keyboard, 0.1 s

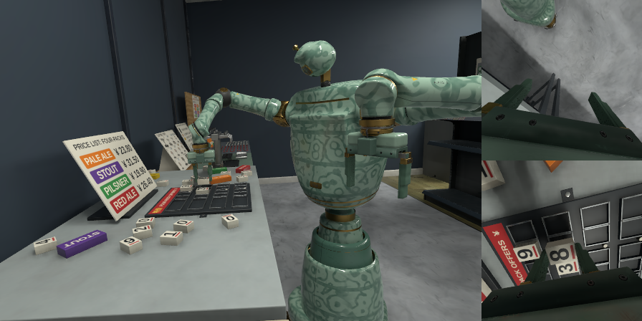R -178 274 1127, 0 100 0, 100 0 0, 49. L 290 186 586, -1 100 0, 55 1 -83, 110. Base. Camera 1188, -1 18 98, 100 7 0

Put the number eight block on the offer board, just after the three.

R> d1 f5 x14
